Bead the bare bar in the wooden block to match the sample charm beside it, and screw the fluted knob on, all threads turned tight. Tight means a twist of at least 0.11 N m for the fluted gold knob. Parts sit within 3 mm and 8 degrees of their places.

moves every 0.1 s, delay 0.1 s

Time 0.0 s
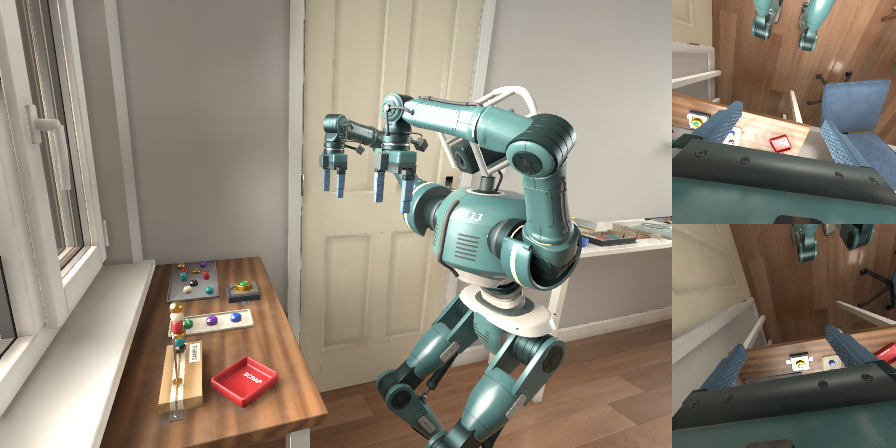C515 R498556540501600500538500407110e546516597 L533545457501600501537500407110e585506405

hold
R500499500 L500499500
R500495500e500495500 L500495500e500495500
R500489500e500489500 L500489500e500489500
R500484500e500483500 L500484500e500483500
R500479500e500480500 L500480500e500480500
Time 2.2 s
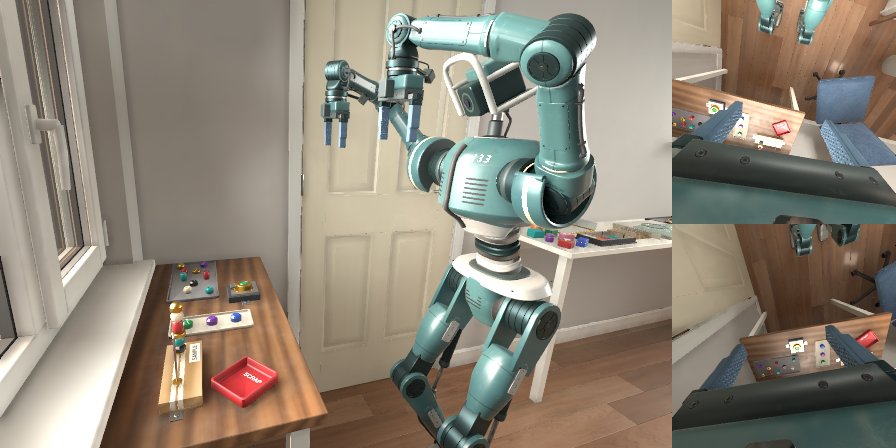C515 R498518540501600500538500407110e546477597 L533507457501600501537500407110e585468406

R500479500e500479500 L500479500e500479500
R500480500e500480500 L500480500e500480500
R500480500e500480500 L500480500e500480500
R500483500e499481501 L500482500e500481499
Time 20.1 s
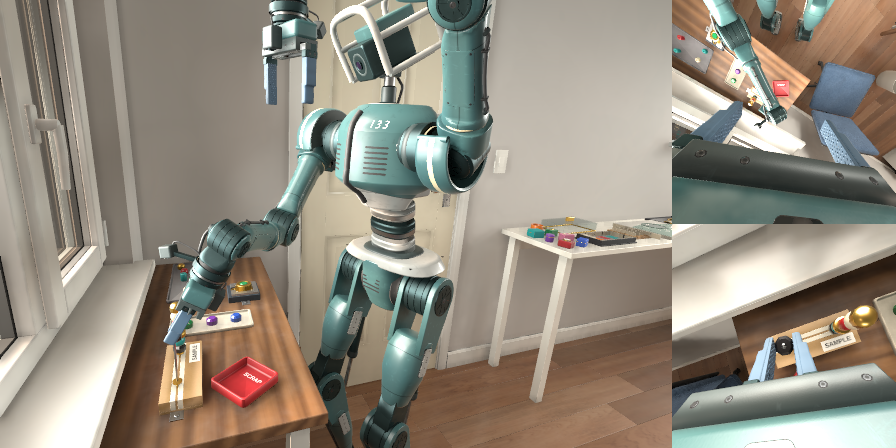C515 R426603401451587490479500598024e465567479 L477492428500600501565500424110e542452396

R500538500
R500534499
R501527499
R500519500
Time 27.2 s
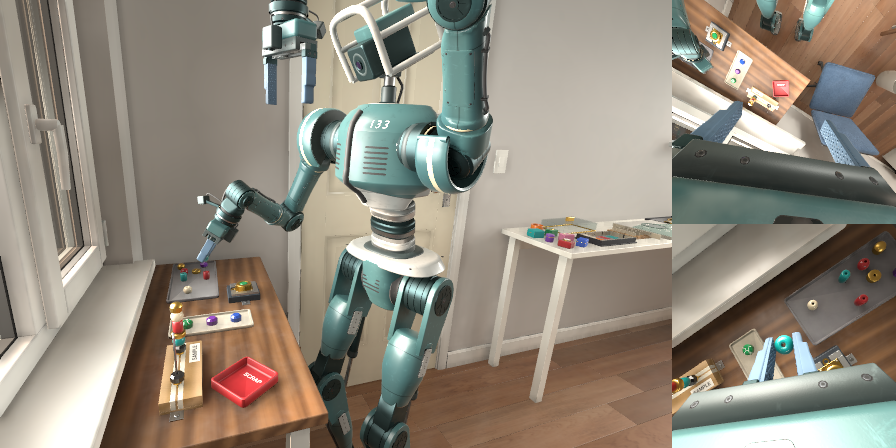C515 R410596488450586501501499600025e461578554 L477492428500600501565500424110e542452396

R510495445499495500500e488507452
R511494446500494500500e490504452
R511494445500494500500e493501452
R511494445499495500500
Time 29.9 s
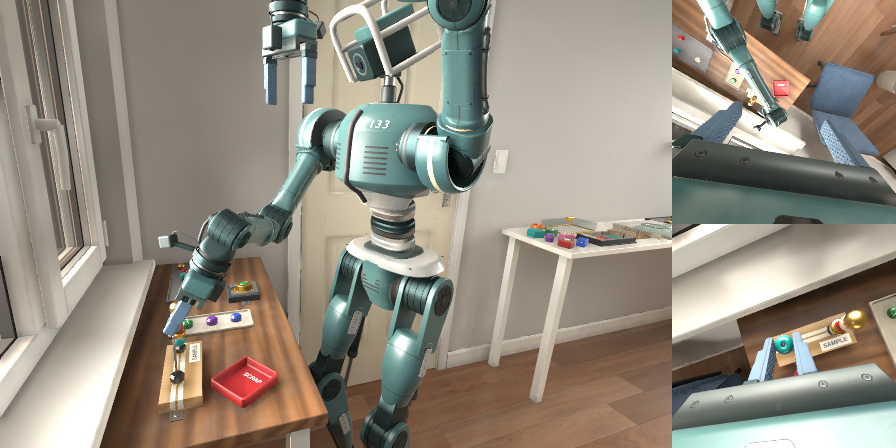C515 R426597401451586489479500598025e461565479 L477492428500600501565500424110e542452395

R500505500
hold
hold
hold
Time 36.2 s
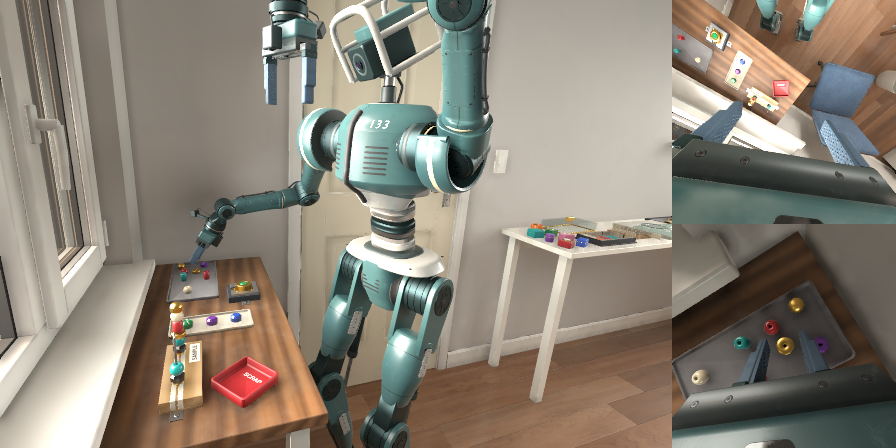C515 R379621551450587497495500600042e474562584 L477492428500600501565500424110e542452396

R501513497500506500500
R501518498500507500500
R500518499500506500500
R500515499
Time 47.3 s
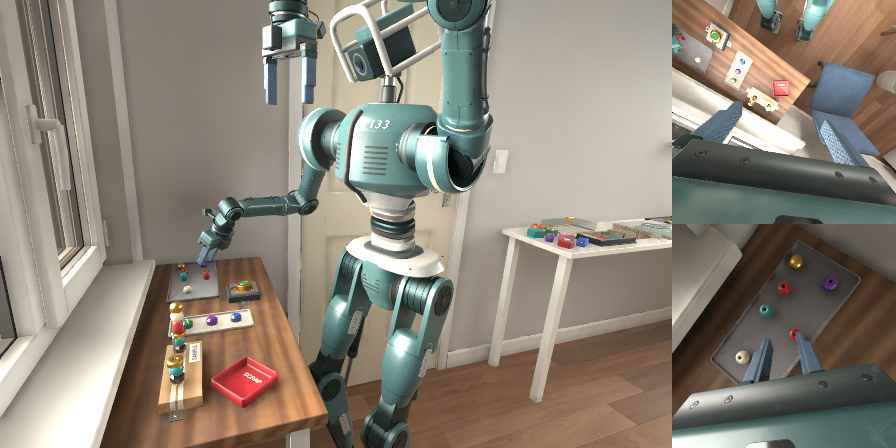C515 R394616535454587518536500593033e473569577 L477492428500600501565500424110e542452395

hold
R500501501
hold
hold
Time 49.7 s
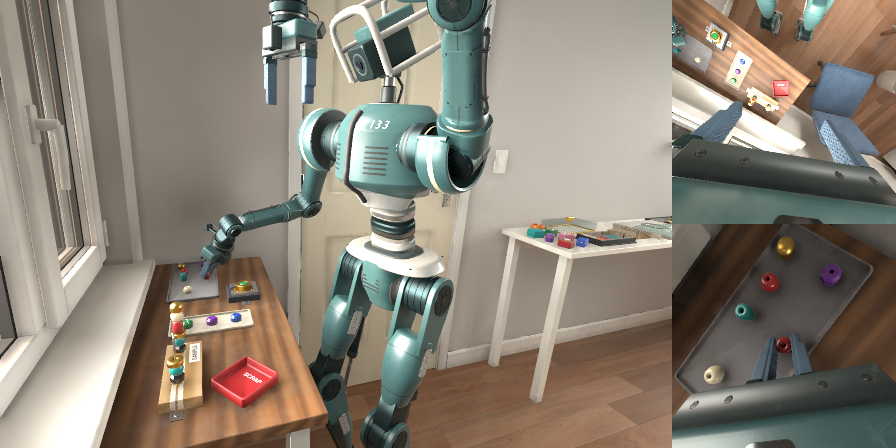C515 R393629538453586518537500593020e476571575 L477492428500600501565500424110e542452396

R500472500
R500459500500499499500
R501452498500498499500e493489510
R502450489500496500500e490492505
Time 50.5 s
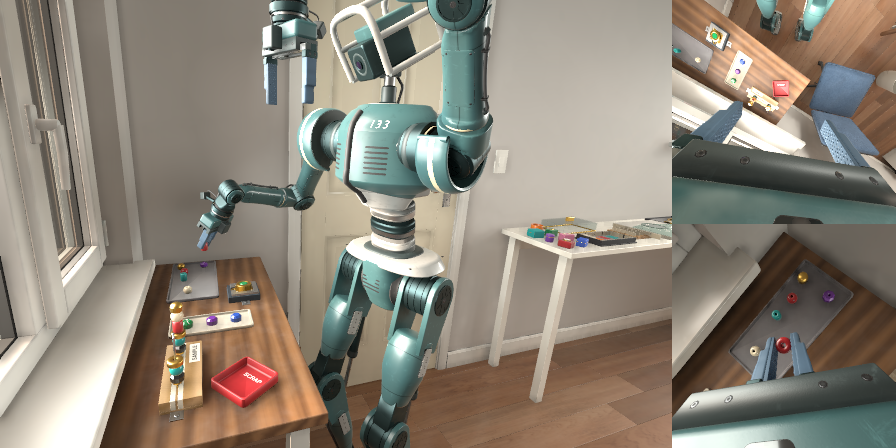C515 R396600529452587514529500596019e468566578 L477492428500600501565500424110e542452396

R512493445500493500500e478515468
R513495444500492500500e479516465
R513495445500492500500e481515462
R512495444499492500500e483514459
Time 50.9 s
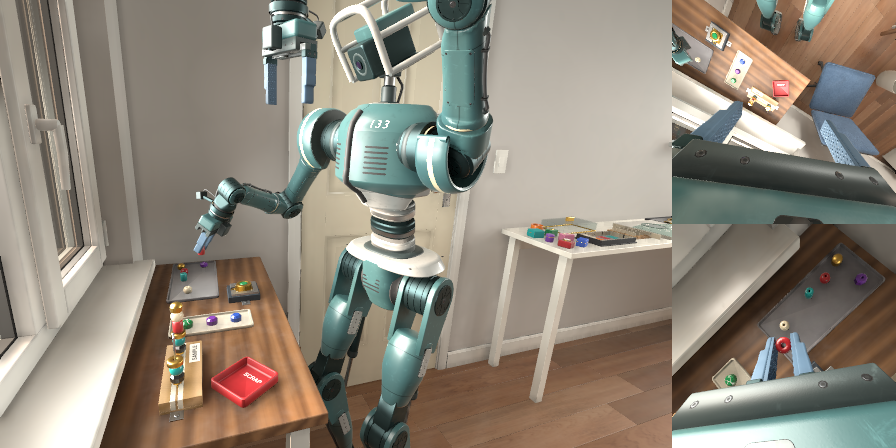C515 R401596506451586510520499598019e458571565 L477492428500600501565500424110e542452396

R512495444499492500500e485512457
R513495444500492500500e487510455
R513494445500492500500e490507454
R513494445499492499500e492505454
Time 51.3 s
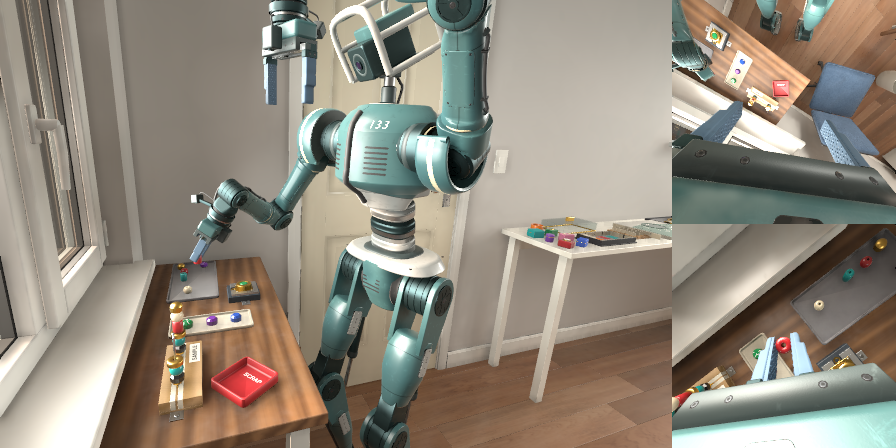C515 R407594483450586505508499600019e452577547 L477492428500600501565500424110e542452396

R513495445499492499500e493503454
R513495445500492500500e495501454
R513495445500492500500e497498455
R513494445500492500500e499495455
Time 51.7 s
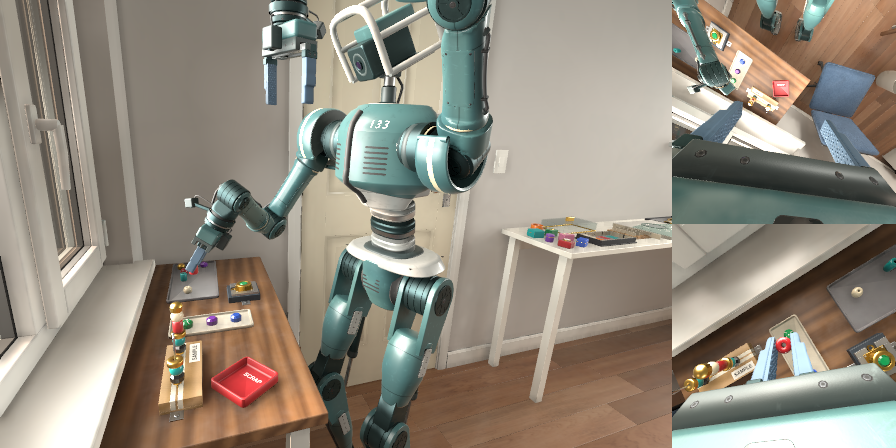C515 R413592460450587499497499600019e449578526 L477492428500600501565500424110e542452396

R513494445499493500500e500493456
R513495445499493500500e502491456
R513495445500493500500e504489457
R513496446500494500500
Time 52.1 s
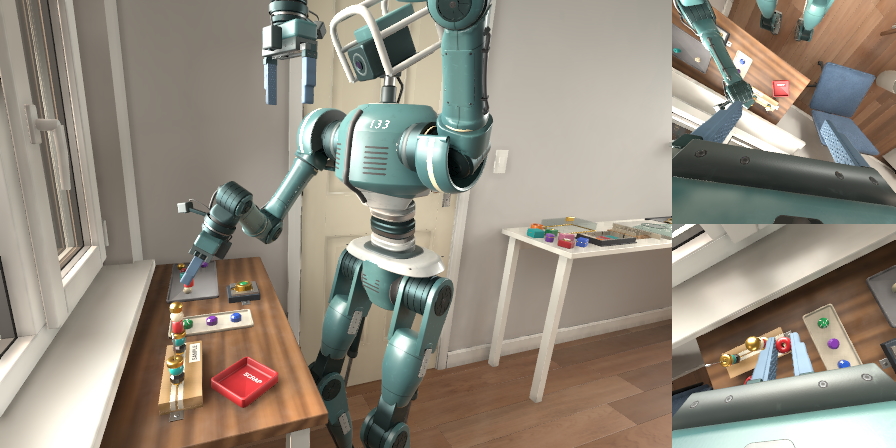C515 R419590436451587493486500599019e450575507 L477492428500600501565500424110e542452396

R511499446499495500500
R508505449499496500500
R505510453
R503512462
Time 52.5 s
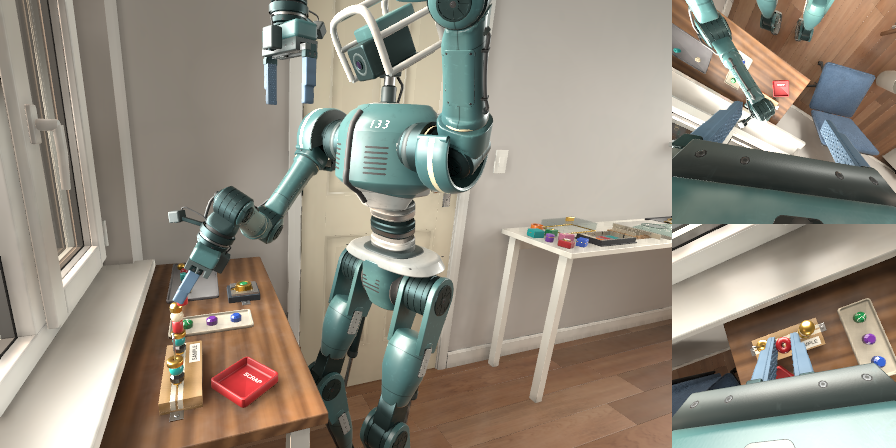C515 R425590414451587490479499598019e453568489 L477492428500600501565500424110e542452396

R501511473
R500507485
R499504494
hold
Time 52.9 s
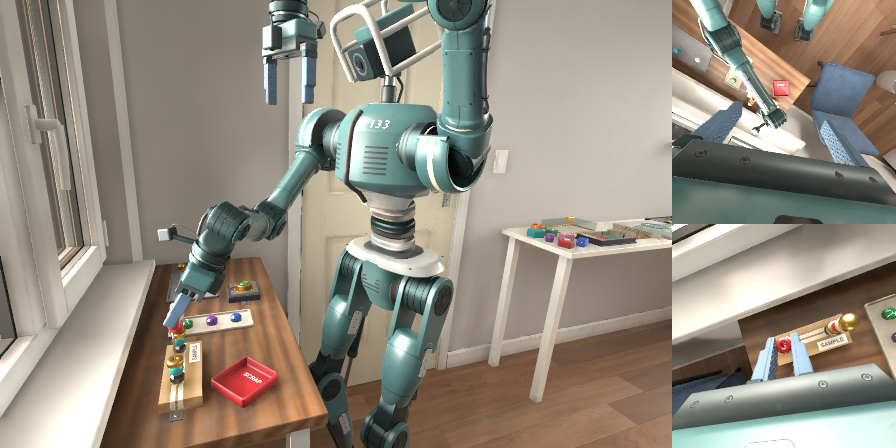C515 R426594401451587490479500598019e456563480 L477492428500600501565500424110e542452396

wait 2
R500500500
hold
R500501500
R501503500
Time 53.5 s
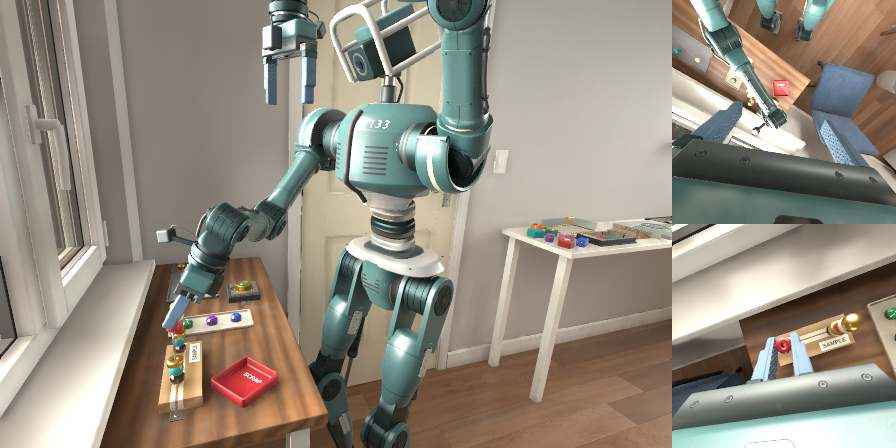C515 R426595401451587489479500598019e456563479 L477492428500600501565500424110e542452396

R501505500
R500505500
R500505500
R500505500
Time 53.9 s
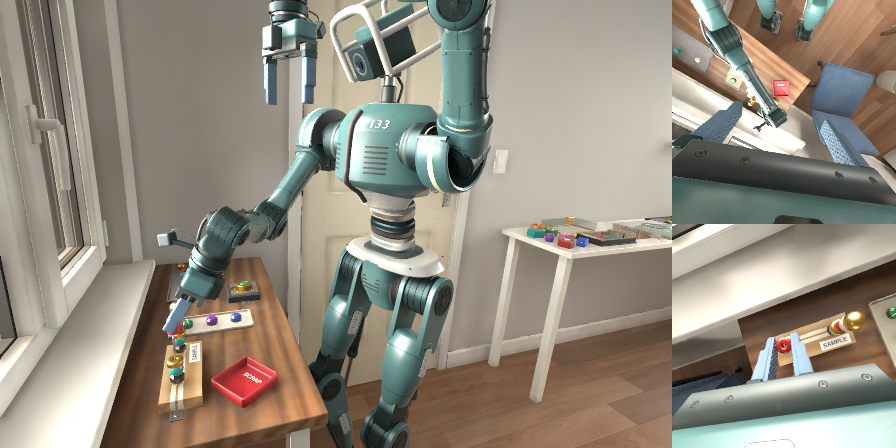C515 R426596401451587489479500598019e457563480 L477492428500600501565500424110e542452395

R500504500
hold
R500501500
hold
hold
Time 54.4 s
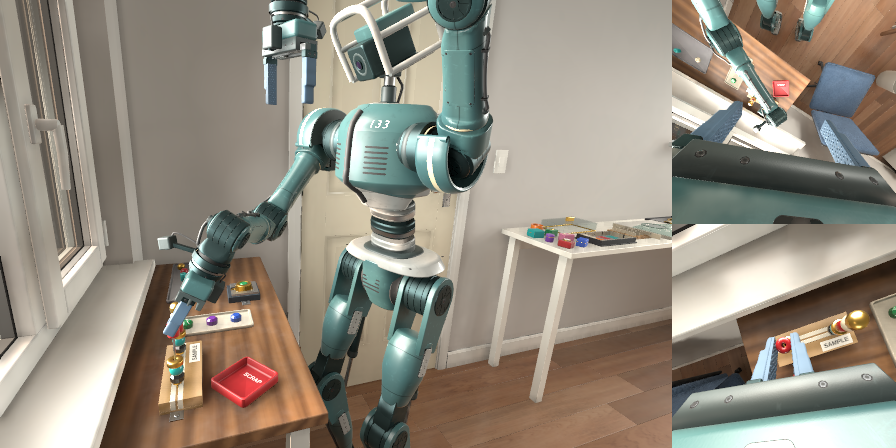C515 R426598401451587489479500598019e457564480 L477492428500600501565500424110e542452395

R500508500
R500516500
R500522500
R500523500
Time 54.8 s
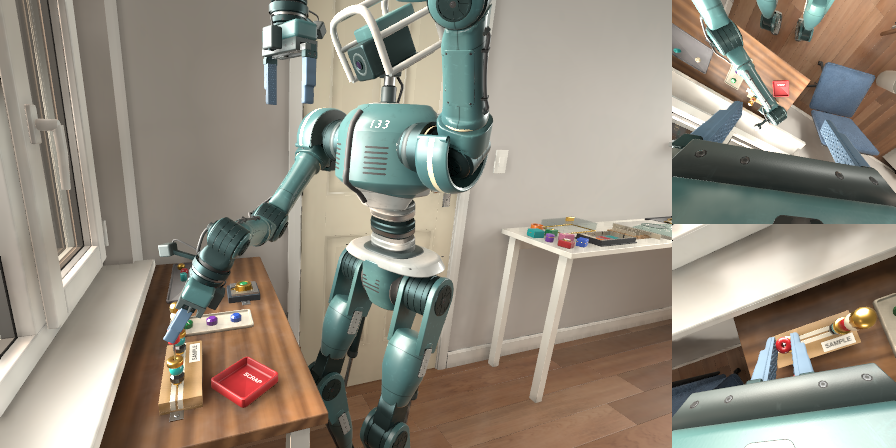C515 R426601401451587489479500598019e458564480 L477492428500600501565500424110e542452396

R500520500
R500514500
R500508500
R500504500500500500512
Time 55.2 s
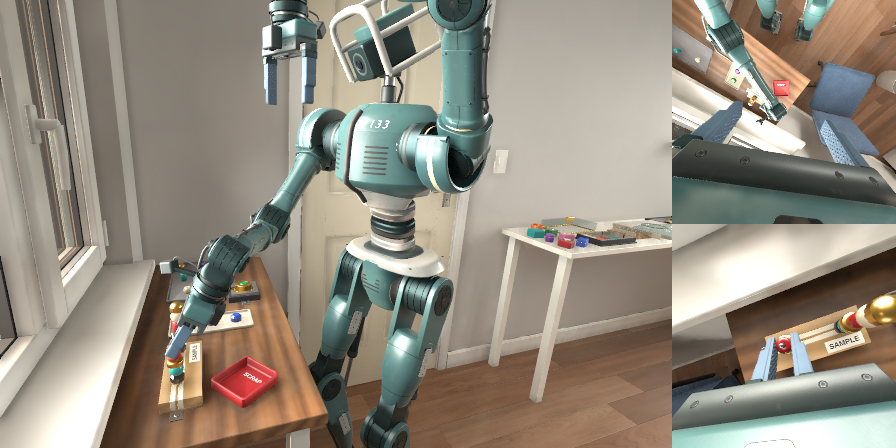C515 R426610401451587489479500598019e459566481 L477492428500600501565500424110e542452396

hold
hold
hold
hold
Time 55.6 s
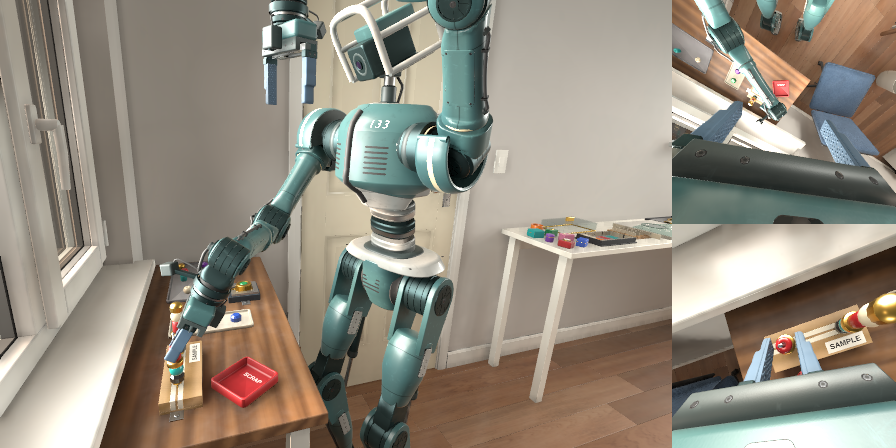C515 R426611401451587489479500598031e459566481 L477492428500600501565500424110e542452396

hold
R510491502
R520481505500500500506
R526472510
R524468517
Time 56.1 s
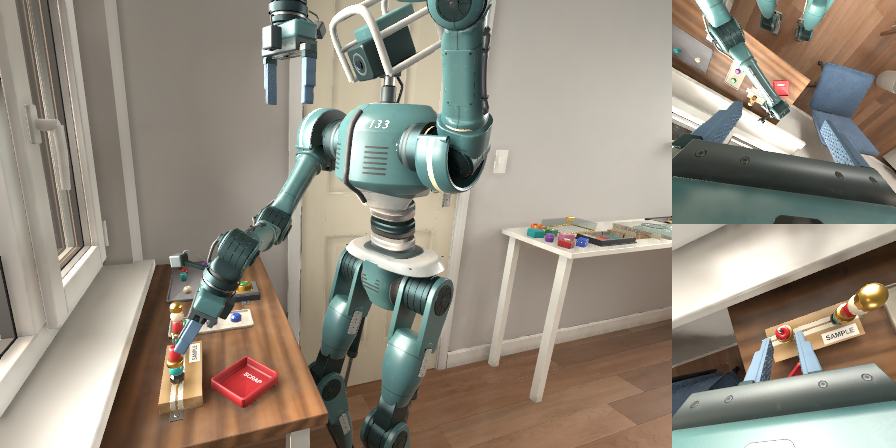C515 R431605403451587489479500598036e460567482 L477492428500600501565500424110e542452396

R508473529e497512519
R488480540e489513529
R474488546
R470492547500501500500
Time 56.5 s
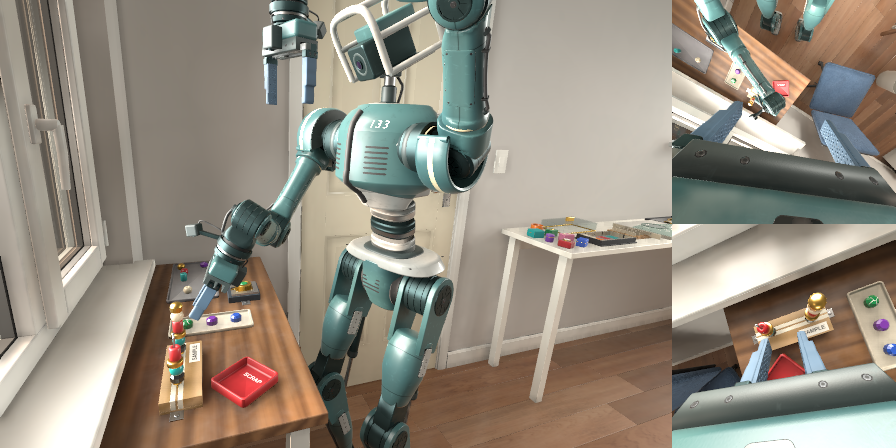C515 R433595413451587489478500598037e458572490 L477492428500600501565500424110e542452395

R469494547
R470495547501501500500
R472497547501501500500
R473500548e491504542
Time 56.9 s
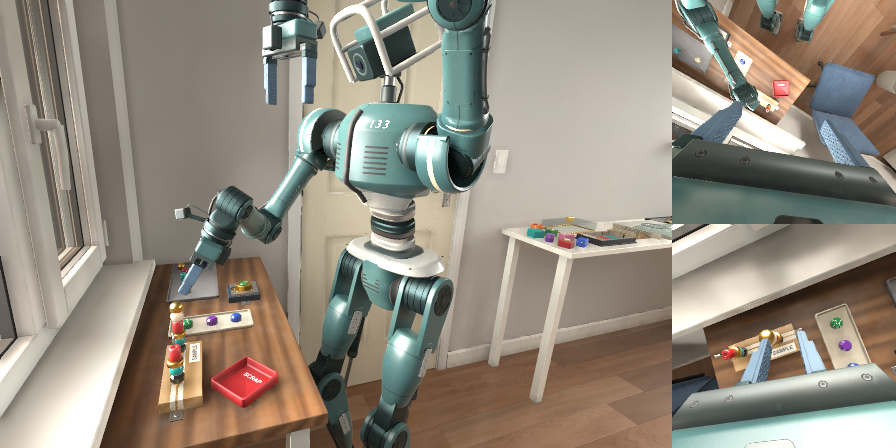C515 R419592435451587489479500598037e450575507 L477492428500600501565500424110e542452395

R474503548500501500500e495504543
R475505549e496501545
R477508549501501500500e498498547
R479511550501501500500e501496549
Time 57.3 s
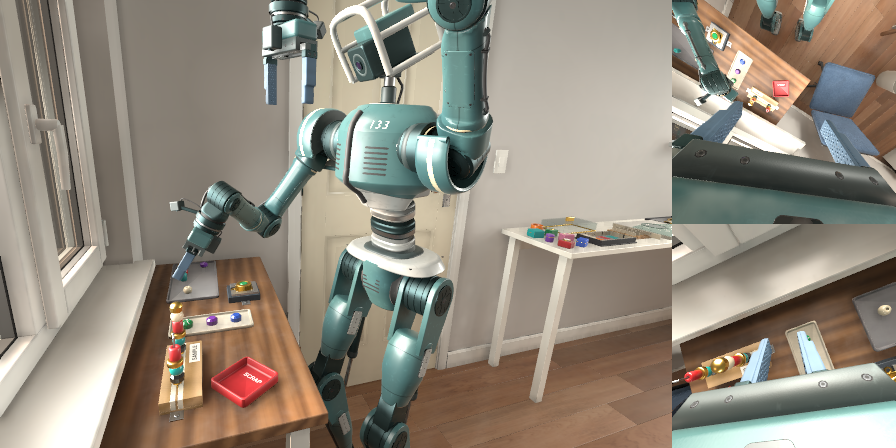C515 R409593453451587490480501598037e446576526 L477492428500600501565500424110e542452396

R481515549500501500500e505495550
R483519549500501500500e509493550
R485522549
R487523548500501501500
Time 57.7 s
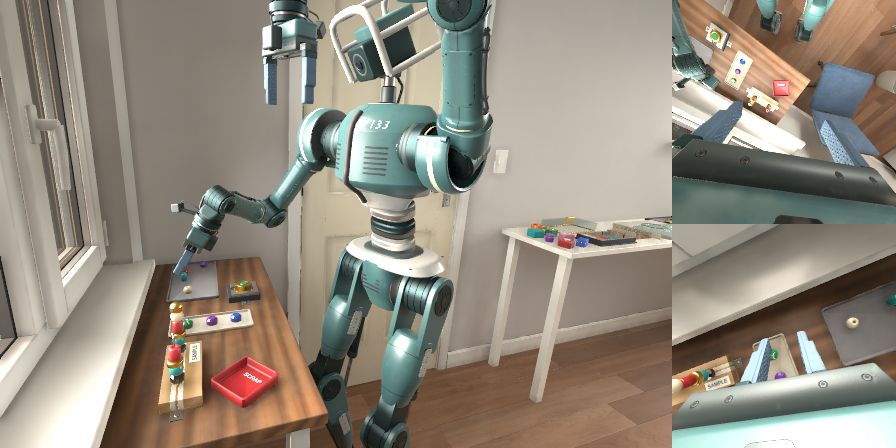C515 R399600477451587491481500598037e447574547 L477492428500600501565500424110e542452396

R488525547
R488525547501501500500e515485539
R487526545e515486532
R487528542
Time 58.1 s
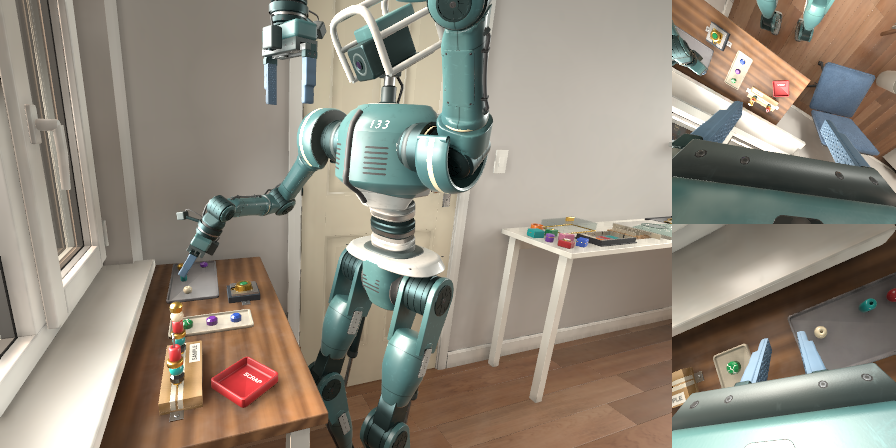C515 R393610496451587491482500598037e453567566 L477492428500600501565500424110e542452396

R489526533
R491521524
R495512513
R498505506
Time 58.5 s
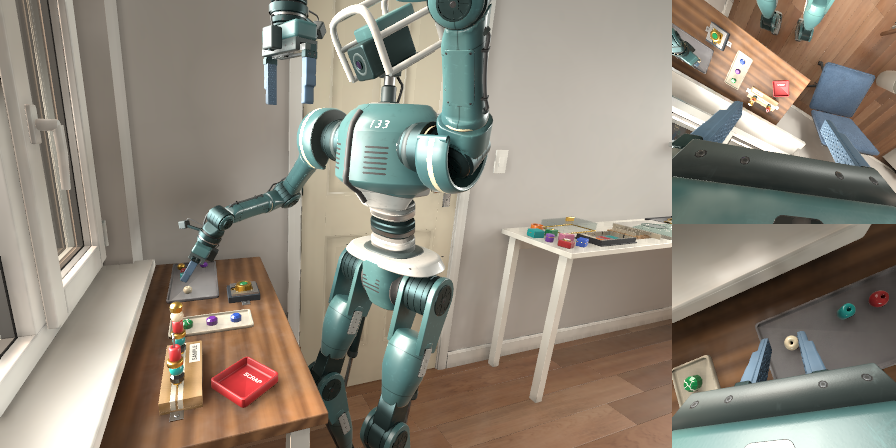C515 R388620509451587491483500598037e456563575 L477492428500600501565500424110e542452395

hold
hold
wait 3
R500507500
R500514501
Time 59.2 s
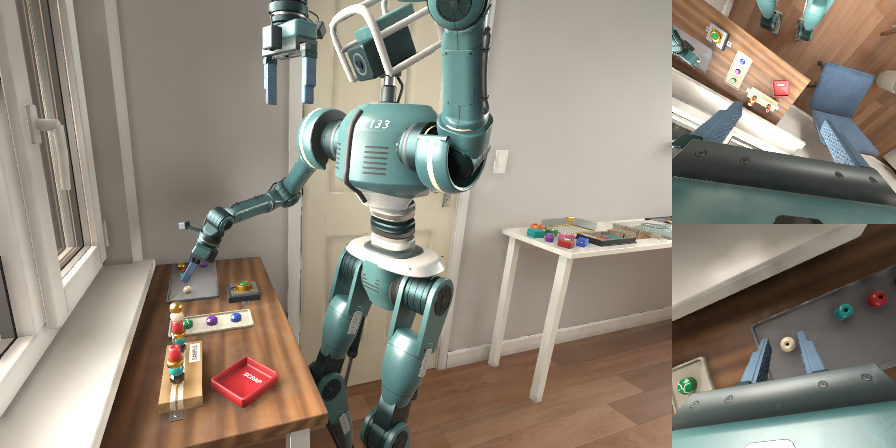C515 R388621510451587492483500598037e457562576 L477492428500600501565500424110e542452395

R500518501
R500518500
R500515500
R500511500e504506496
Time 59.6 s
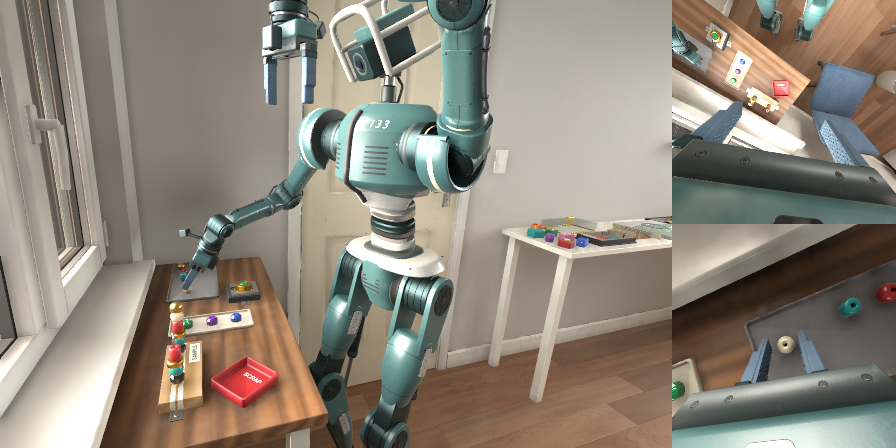C515 R388627510451587492483500598037e458564574 L477492428500600501565500424110e542452395

R500507500e504505498
hold
hold
R500500500
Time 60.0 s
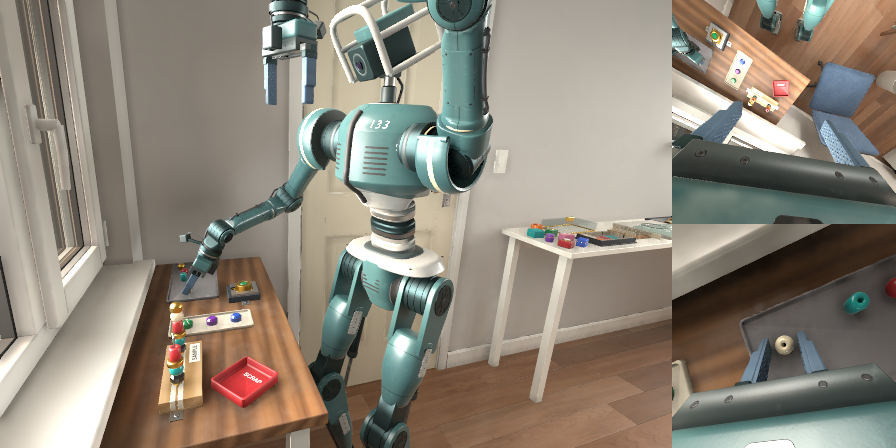C515 R388631510451587492483500599037e459566573 L477492428500600501565500424110e542452396

hold
hold
R500500500500500500463
hold
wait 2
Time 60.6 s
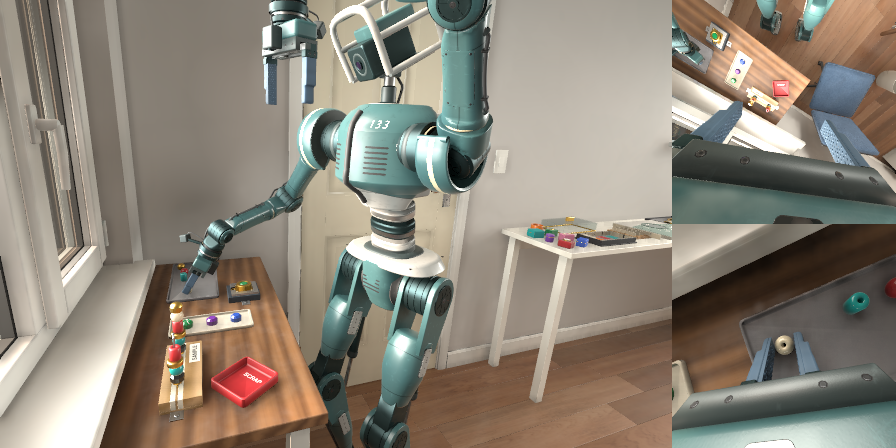C515 R388631510451587492483500599028e459566573 L477492428500600501565500424110e542452396

hold
hold
R500493500
R500479500
R500464501
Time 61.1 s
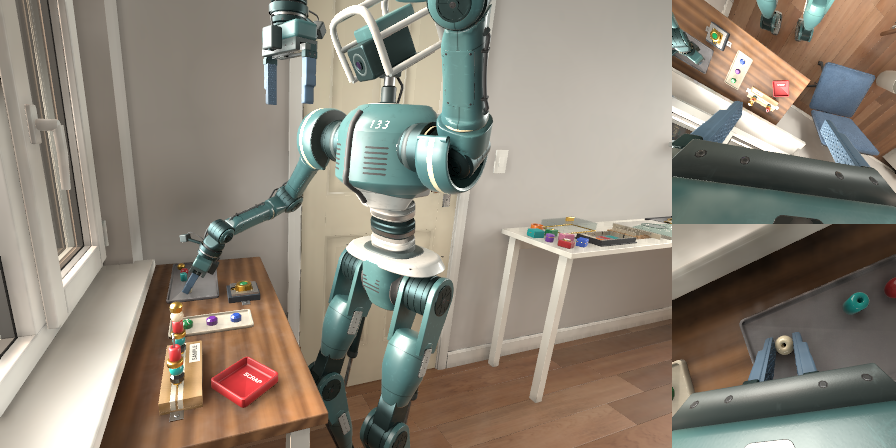C515 R388630510451587492483500598025e459566573 L477492428500600501565500424110e542452396

R500454501e492483512
R501448496e490484509
R504448488e486488502
R508455475500499500500e483497491
